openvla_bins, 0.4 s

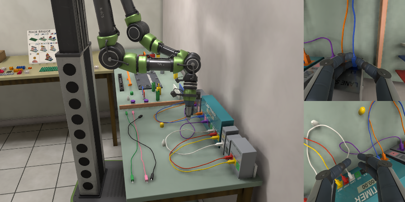R 173 64 1242, 6 77 64, 17 -64 75, 15, tips 0 -16 146, 12 16 146, -12 15 146. L 218 -10 1534, 3 97 25, 1 -25 97, 4, tips 0 11 144, 12 -11 147, -12 -10 147. Base. Camera 1508, -2 -90 -44

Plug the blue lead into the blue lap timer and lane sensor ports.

118 136 115 126 147 140 50 128 124 128 128 132 128 128 132 128 127 118 123 128 127 127 18 128 143 134 128 115 132 128 113 133 128 128 128
